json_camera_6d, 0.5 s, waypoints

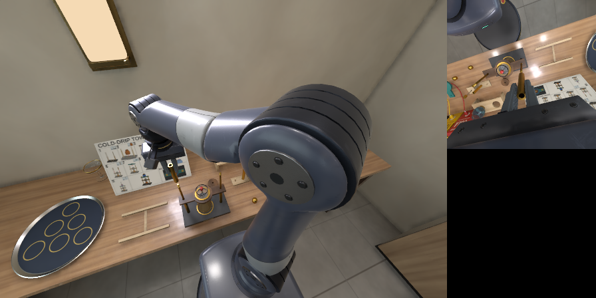R -174 69 529, 0 69 72, -95 22 -22, 16. Base. Camera 803, 0 -69 -72
{"arm": {"position": [-0.174, 0.069, 0.529], "rotation": [0.314, 0.688, -0.654, -0.949, 0.224, -0.220], "gripper": 0.016}, "base": [0.000, 0.000, 0.000]}

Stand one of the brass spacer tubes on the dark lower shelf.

{"arm": {"position": [-0.174, 0.083, 0.542], "rotation": [0.314, 0.689, -0.654, -0.949, 0.224, -0.220], "gripper": 0.007}, "base": [0.000, 0.000, 0.000]}
